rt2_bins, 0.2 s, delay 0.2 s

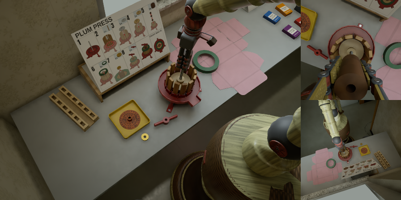R 370 -323 1044, 0 1 -100, -27 -96 -1, 41. Base. Camera 399 301 1831, 8 -46 -88, -98 -21 2

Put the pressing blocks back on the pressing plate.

0 128 129 105 128 128 128 190 128 128 128
